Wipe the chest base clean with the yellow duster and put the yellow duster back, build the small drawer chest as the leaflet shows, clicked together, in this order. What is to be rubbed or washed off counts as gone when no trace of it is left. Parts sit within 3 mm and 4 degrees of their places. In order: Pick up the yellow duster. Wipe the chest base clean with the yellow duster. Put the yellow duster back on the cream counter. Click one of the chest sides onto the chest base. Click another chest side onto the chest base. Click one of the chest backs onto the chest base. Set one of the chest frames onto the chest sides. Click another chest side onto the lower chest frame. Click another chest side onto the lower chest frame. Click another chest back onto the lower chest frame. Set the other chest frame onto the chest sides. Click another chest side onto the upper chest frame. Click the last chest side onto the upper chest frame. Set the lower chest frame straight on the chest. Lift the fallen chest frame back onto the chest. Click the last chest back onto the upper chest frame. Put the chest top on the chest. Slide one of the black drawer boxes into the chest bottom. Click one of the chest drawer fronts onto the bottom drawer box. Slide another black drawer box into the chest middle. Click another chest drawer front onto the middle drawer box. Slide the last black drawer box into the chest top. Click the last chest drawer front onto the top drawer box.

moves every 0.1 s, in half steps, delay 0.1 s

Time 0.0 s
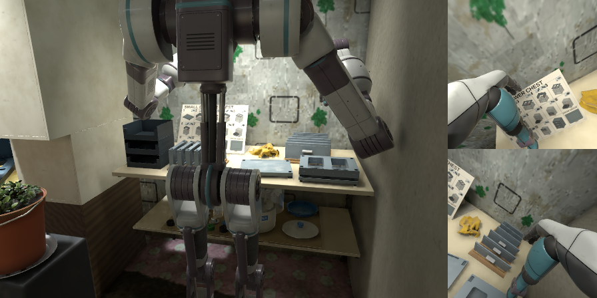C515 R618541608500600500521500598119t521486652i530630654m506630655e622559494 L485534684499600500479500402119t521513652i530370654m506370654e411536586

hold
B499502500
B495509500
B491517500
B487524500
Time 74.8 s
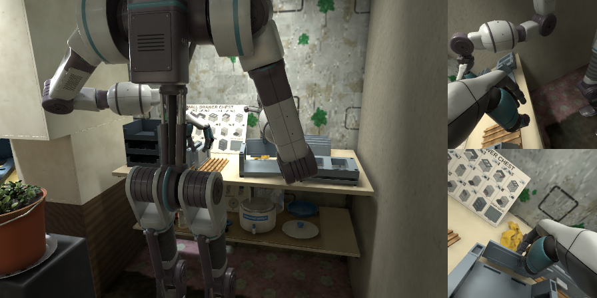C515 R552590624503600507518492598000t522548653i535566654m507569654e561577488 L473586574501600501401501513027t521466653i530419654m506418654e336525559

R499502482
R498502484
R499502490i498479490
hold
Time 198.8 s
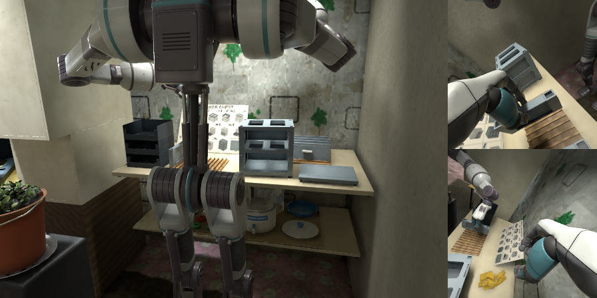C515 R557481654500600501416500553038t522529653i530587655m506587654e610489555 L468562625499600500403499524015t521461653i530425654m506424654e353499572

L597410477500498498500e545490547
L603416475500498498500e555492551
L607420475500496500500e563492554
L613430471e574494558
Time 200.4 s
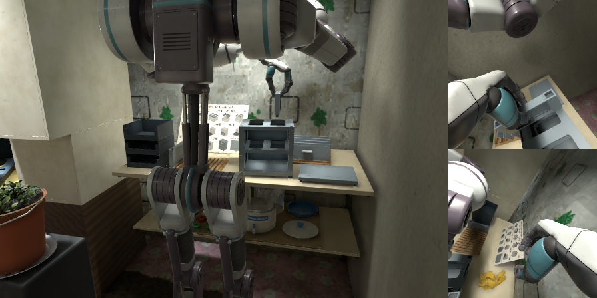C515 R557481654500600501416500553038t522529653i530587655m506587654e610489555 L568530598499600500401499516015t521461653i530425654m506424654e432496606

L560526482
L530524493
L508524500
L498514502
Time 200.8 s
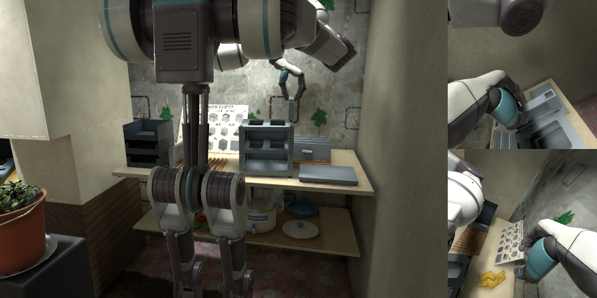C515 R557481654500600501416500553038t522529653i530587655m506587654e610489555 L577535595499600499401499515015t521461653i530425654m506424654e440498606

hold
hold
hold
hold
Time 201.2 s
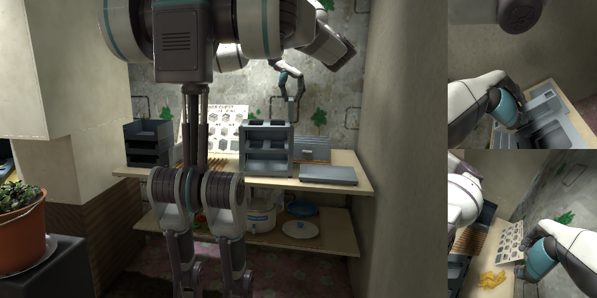C515 R557481654500600501416500553038t522529653i530587655m506587654e610489555 L576536596500600500401500515015t521461653i530425654m506424654e440499605

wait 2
L500502500502500500500
L504506502502498502500
L506508504502498502500
L506510504502498502500
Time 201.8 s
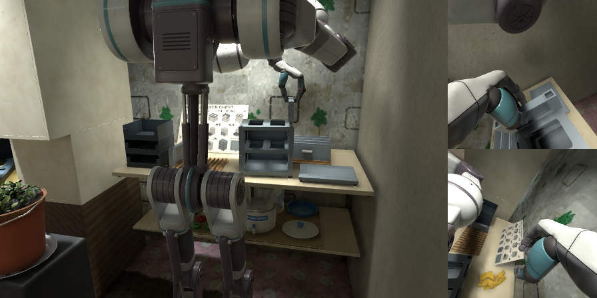C515 R557481654500600501416500553038t522529653i530587655m506587654e610489555 L577537596499600501401499515015t521461653i530425654m506424654e441499605

L504512502t504477492
L500512500
L498512500
L500512500
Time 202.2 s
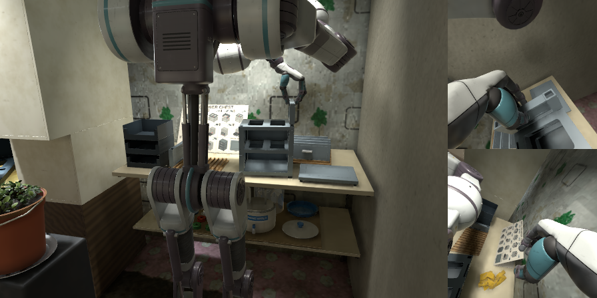C515 R557481654500600501416500553038t522529653i530587655m506587654e610489555 L577539596498600501401498514015t522460653i530425655m506424654e441500605

L500512500
L500512500
L500512500
L500512500
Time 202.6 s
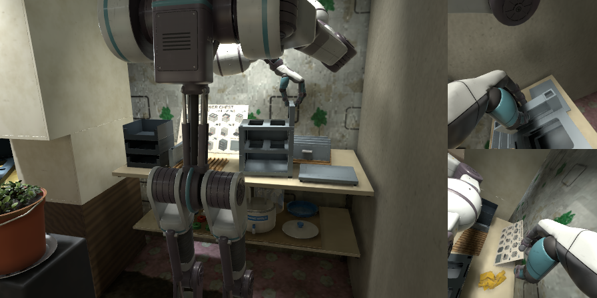C515 R557481654500600501416500553038t522529653i530587655m506587654e610489555 L577541596499600501401498514015t522460653i530425654m506424654e441501605

L500516500
L500520500
L500522502
Lt502477492i499515495
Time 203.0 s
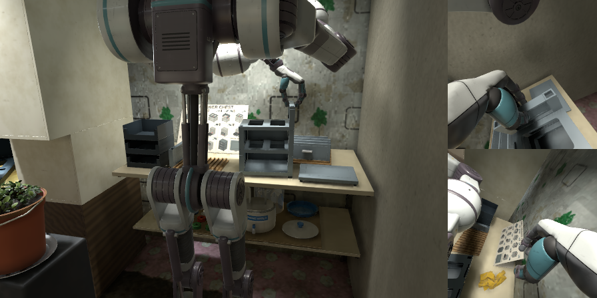C515 R557481654500600501416500553038t522529653i530587655m506587654e610489555 L578542596499600502401499514015t521461653i530426654m506425654e441502604

hold
hold
L500514502t502479494i499513496
L500508502t501490498i500506498m500503499
Lt500501500i501500500m500501500
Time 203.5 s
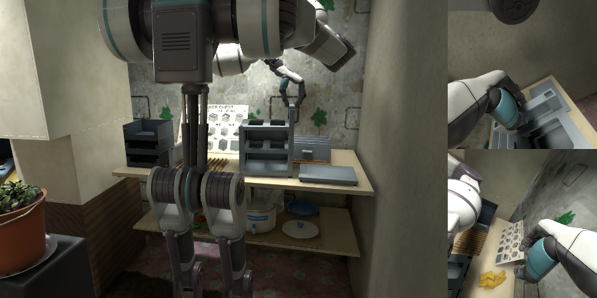C515 R557481654500600501416500553038t522529653i530587655m506587654e610490555 L578542596499600501401499514016t521461653i530426654m506425654e441502605

Li500499500m500499500
Li500499500
L498502500t500500499i500499500m500498500
L500484500t500501500i500498500m500498500
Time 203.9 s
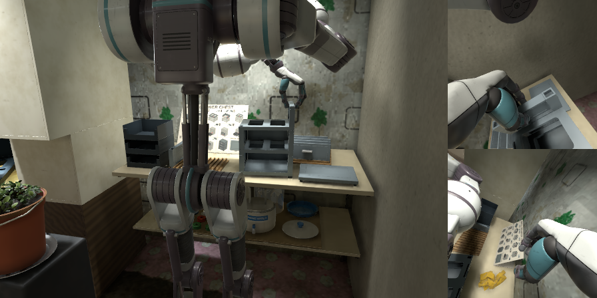C515 R557481654500600501416500553038t522529653i530587655m506587654e610490555 L577543596498600501401498514019t521463653i530424655m506423654e441502605

L500468500t500503500i500496500m500496500
L498454500
L490448500i500497500e494468508
L468458507i500498500m500499500e472472509
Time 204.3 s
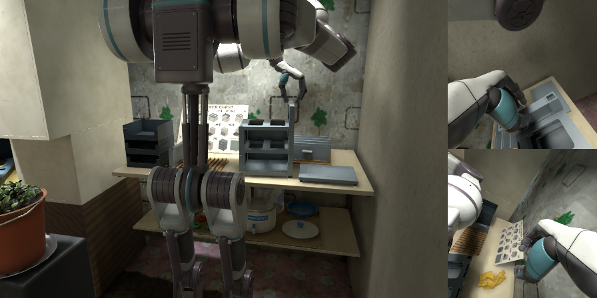C515 R557481654500600501416500553038t522529653i530587655m506587654e610489555 L577534596498600501401498514026t521466653i530420655m506419654e441497606

L440474516m500499500
L409498522498502500500
L385512529
L373524531498502500500
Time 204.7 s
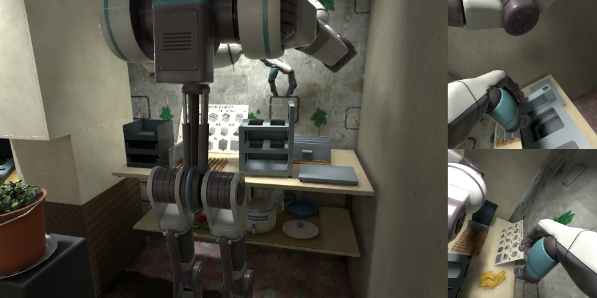C515 R557481654500600501416500553038t522529653i530587655m506587654e610489555 L560532601499600502401499515027t521466653i530419655m506419654e424497606

L373532533500504500500e377510475
L375540531e379508469
L375544533498504502500e383510463
L375548533e389512457
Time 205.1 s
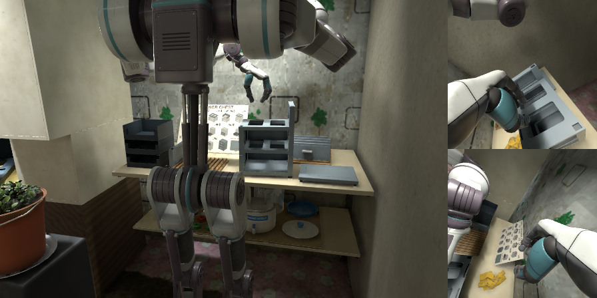C515 R557481654500600501416500554038t522529653i530587655m506587654e610489555 L533539608499600502401499517027t521466653i530419655m506419654e398499599

L377548533498504502500e393508453
L379548533e399504449
L379550533498502500500e405502446
L379552531498504500500e411500444
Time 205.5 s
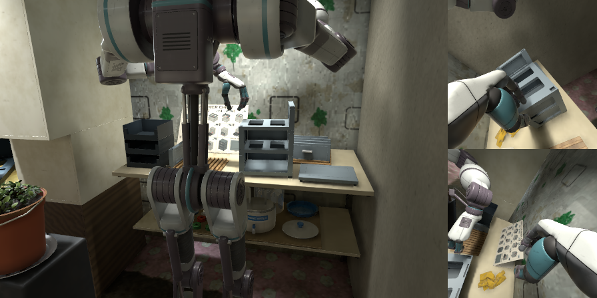C515 R557481654500600501416500553038t522529653i530587655m506587654e610489555 L507549615500600501402499519027t521466653i530419655m506419654e376501589

L379552531e417498444
L379552531500502502500e425496444
L379552531500502502500e431494446
L379552531498504500500e439492448
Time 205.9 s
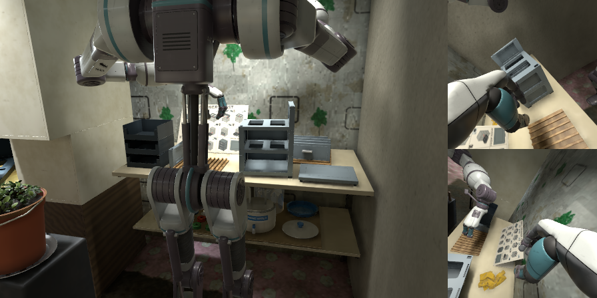C515 R557481654500600501416500554038t522529653i530587655m506587654e610489555 L481560621500600501402500521027t521466653i530419655m506419654e359500577

L379552531e445490449
L379554531500502502500e451490453
L381556531500502502500e459492457
L389558529e467496463
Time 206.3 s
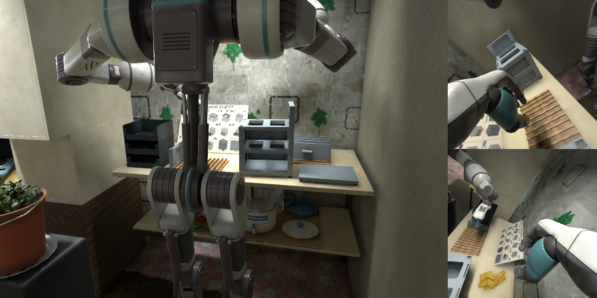C515 R557481654500600501416500554038t522529653i530587655m506587654e610490555 L455571628500600500403500523027t521466653i530419655m506419654e348498566

L401554527500502500500e475498471
L426554518
L454548511
L480538505
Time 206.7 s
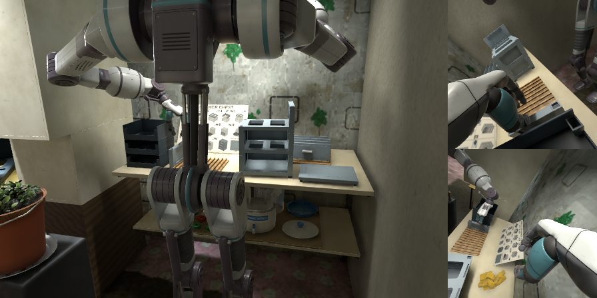C515 R557481654500600501416500554038t522529653i530587655m506587654e610489555 L439582632501600500403501525027t521466653i530419655m506419654e344499562

L494526502
L502514500
hold
L500500500
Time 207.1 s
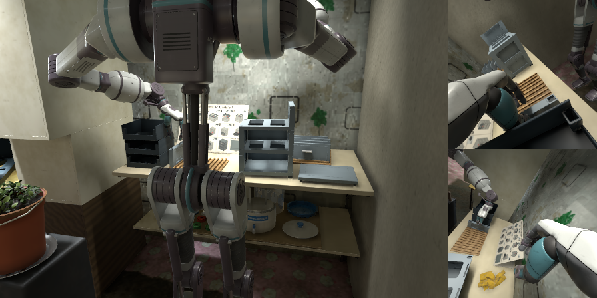C515 R557481654500600501416500553038t522529653i530587655m506587654e610489555 L439586632500600500403500524027t521466653i530419655m506419654e345500562

hold
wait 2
L504512498
L506524496500502500500
L506536496
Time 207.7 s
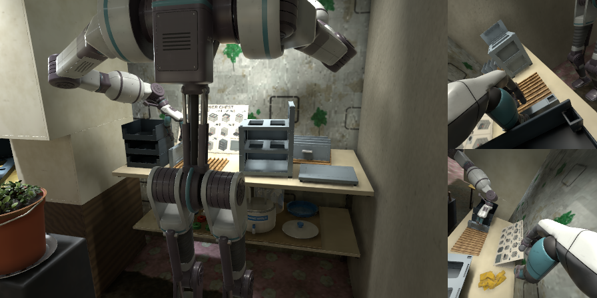C515 R557481654500600501416500553038t522529653i530587655m506587654e610489555 L439588631500600500403500525027t521466653i530419655m506419654e345501562

L504540498
L502538498
L500526500
L500512502
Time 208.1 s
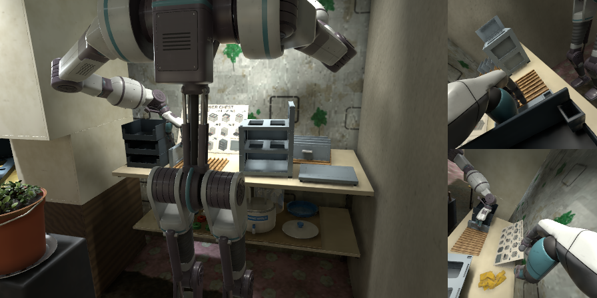C515 R557481654500600501416500553038t522529653i530587655m506587654e610489555 L439595631500600500403500525027t521466653i530419655m506419654e347505562

hold
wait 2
Lt501497500i500503500m500503500
Lt501496500i500505500m500505500
hold
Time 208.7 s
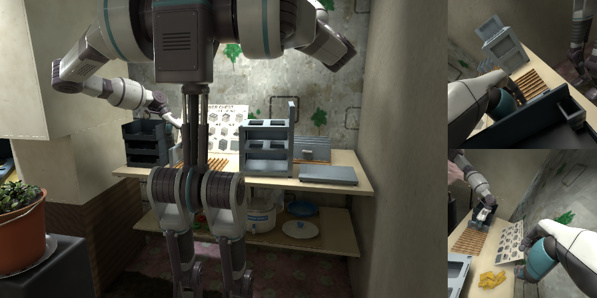C515 R557481654500600501416500553038t522529653i530587655m506587654e610489555 L440596631500600500403500525024t521465653i530420655m506420654e347505562

Lt500497500i500505500m500505500
Lt500502500i500505500m500505500
Lt500501500i500501500m500500499
Lt501491498i499504498m500501499
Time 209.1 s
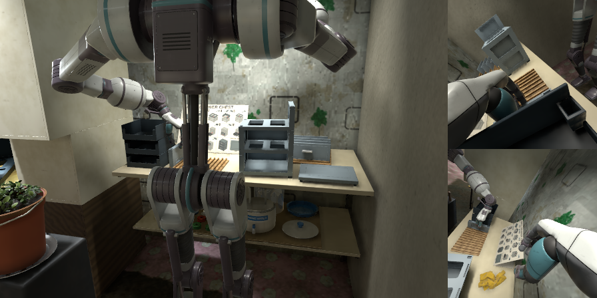C515 R557481654500600501416500553038t522529653i530587655m506587654e610489555 L440596631500600500403500525019t521465653i530425655m506425655e347505562

Lt502480494i499508496m500502498
Lt502476493i499513495m500506498
Lm500507497
Lt502480494i500514495
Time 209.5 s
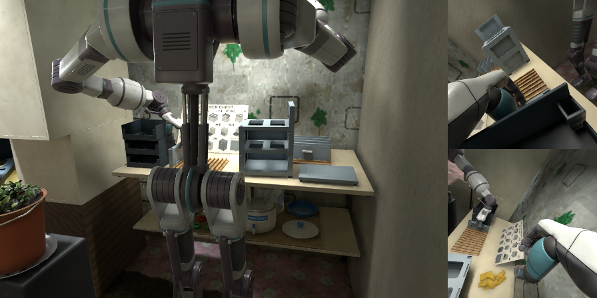C515 R557481654500600501416500553038t522529653i530587655m506587654e610489555 L440596631500600500403500525016t521460652i529425654m506424654e347505562

Lm501508497
hold
hold
L500484500
L502466498
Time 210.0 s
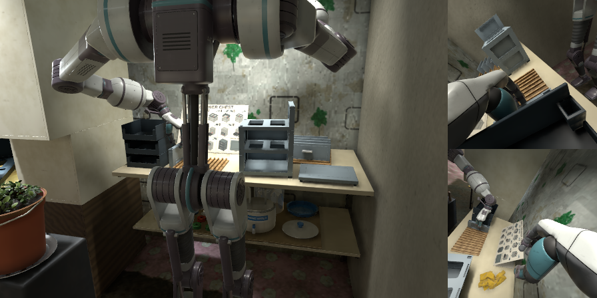C515 R557481654500600501416500553038t522529653i530587655m506587654e610489555 L440595631500600500403500525016t522461652i530425654m506424654e347505562

L508444498e490472502
L520432493
L548420487500498500500
L575418478
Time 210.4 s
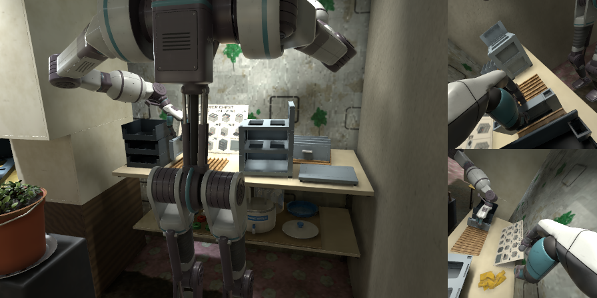C515 R557481654500600501416500553038t522529653i530587655m506587654e610489555 L444581630500600500403500525016t522461652i530425654m506424654e345500563

L593418472498498500500
L601418469498496500500e525490533
L603420469e531490537
L603420467500498500500e535492541
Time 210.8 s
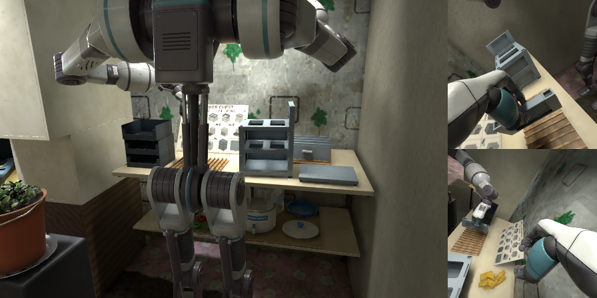C515 R557481654500600501416500553038t522529653i530587655m506587654e610489555 L465564624499600500403499522016t522461652i530425654m506424654e350498569

L601420465500496498500e541494543
L601420465500496498500e545494545
L601422465498496498500e553494551
L603424465498496500500e561494552
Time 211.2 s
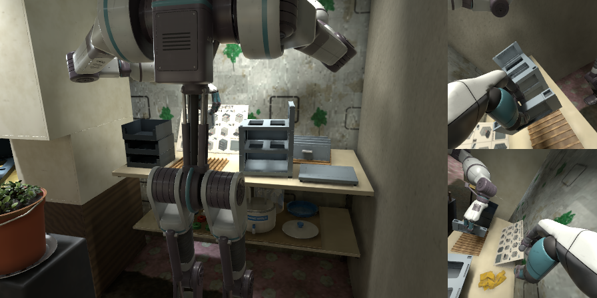C515 R557481654500600501415500553038t522529653i530587655m506587654e610489555 L487547616500600500402500520016t522461652i530425654m506424654e360496579

L607428465500496500500e569494554
L609434463e575492556
L607450461500498498500e581496552
L603468463e581500546
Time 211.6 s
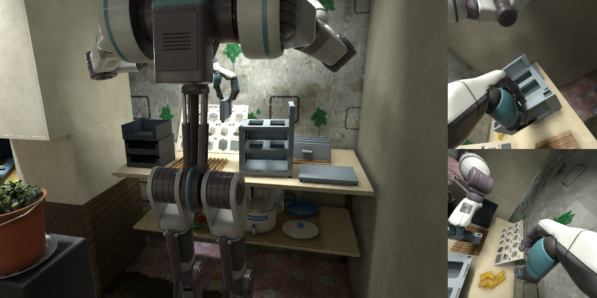C515 R557481654500600501416500553038t522529653i530587655m506587654e610490555 L509534609499600500402499517016t522461652i530425654m506424654e376495591

L583488472500498498500
L560506480
L530516489500498498500
L510518496
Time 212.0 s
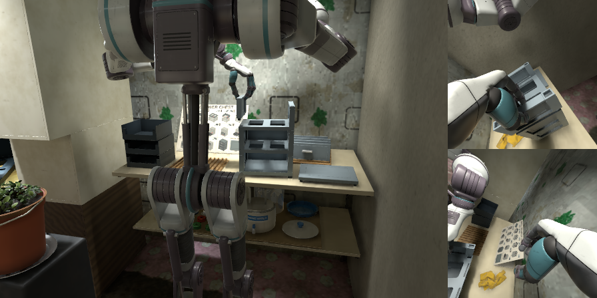C515 R557481654500600501416500553038t522529653i530587655m506587654e610489555 L523534604500600500401500516016t522461652i530425654m506424654e388496596

L500512500
hold
L500500500
hold
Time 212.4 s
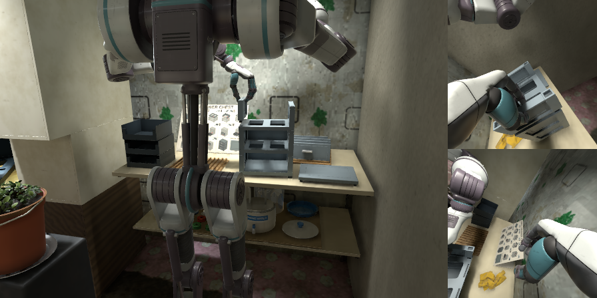C515 R557481654500600501415500553038t522529653i530587655m506587654e610489555 L523536604500600500401500516016t522461652i530425654m506424654e387497596

hold
hold
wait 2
L500500500
L500504500
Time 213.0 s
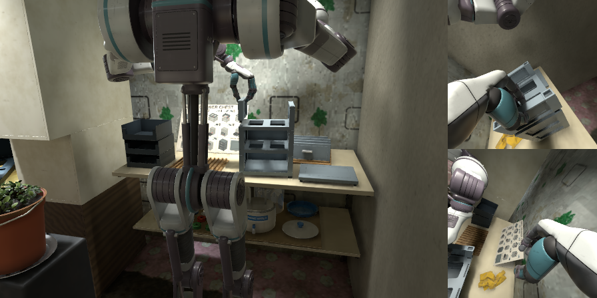C515 R557481654500600501416500553038t522529653i530587655m506587654e610489555 L523536604500600500401500516016t522461652i530425654m506424654e387497596

L500508502
hold
hold
hold
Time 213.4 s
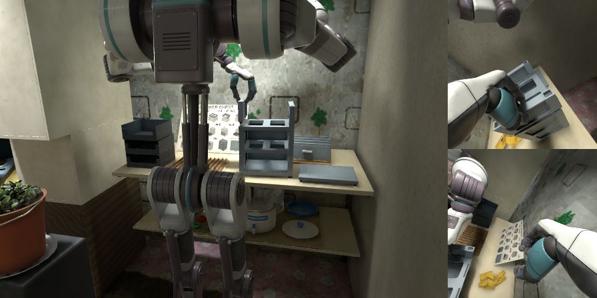C515 R557481654500600501416500553038t522529653i530587655m506587654e610489555 L523537604500600500401500516016t522461652i530425654m506424654e387498596

L502502500
L502506500502500500500
L502510502
L502510504504500500500
L500510504
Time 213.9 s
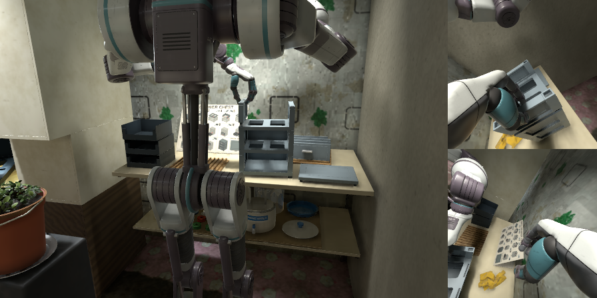C515 R557481654500600501416500553038t522529653i530587655m506587654e610489555 L524538605500600501401500516016t522461652i530425654m506424654e388499596

L500510500
L500512500
L500512500i499513496m500509496
L500512500
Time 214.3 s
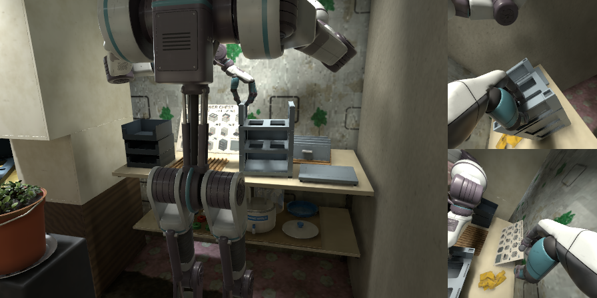C515 R557481654500600501416500553038t522529653i530587655m506587654e610489555 L523541605500600502401500516016t522461652i530425654m506424654e388500595

L500510502
L500512502
L500516500
L500518500
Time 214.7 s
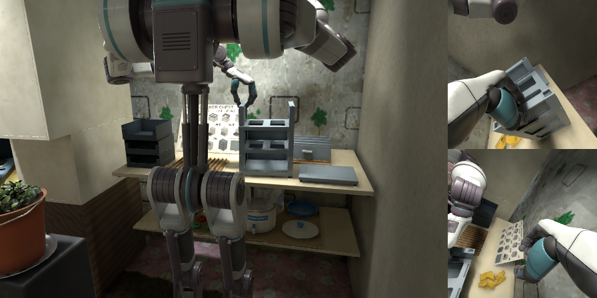C515 R557481654500600501416500553038t522529653i530587655m506587654e610489555 L524542605501600502401500516015t521461652i529425654m506425653e388500595

L498522502
L498524504
L500524502i500514495m500506498
L500522502
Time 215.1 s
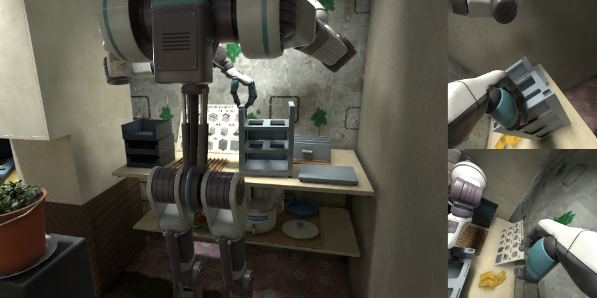C515 R557481654500600501416500554038t522529653i530587655m506587654e610490555 L523545605500600502401500516007t522456651i529429653m506428652e387502595

Lt502484495i500511496m500504499
Lt501486495
hold
R502498496t499502500i500497500m500497500 Lt501491497i500506498
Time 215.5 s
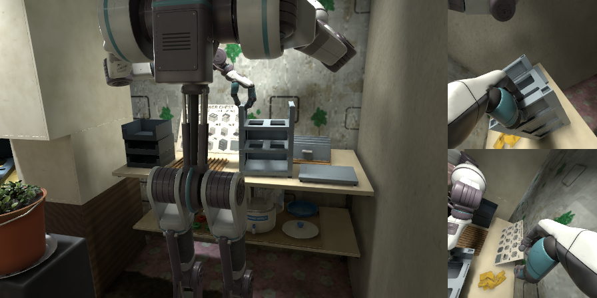C515 R557481654500600501416500553038t522529653i530587655m506587654e610489555 L523545605501600502401500516003t522454651i530431653m506430652e387502594

R506500496502500500500t499505500i500494500m500494500 Lt500499500i500501500m500501500
R512522496t500509500i500491500m500491500 Lt500501500i500499500m500499500
R520556495t500510500i500495500m500495500 L502500500
R528586495t500503500i500495500m500495500 Lt500500499m500498500
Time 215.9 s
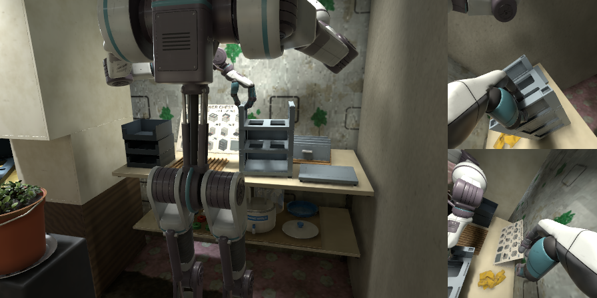C515 R559486653501600502416499553022t522537653i530579655m506579655e612493552 L523545605500600502401500516007t522457651i530429653m506429652e387502594

R534604499t500503500i500496500m500496500 Lt500500499i500499500
R540616503500504500500t500499500i500499500m500499500 L500494500t500503500i500496500m500496500
R542622507500514500500t501508498i500495498m500498499 L500482500
R544620509500526500500t500501500i500499500m500499500 L500466500500498500500t500503500
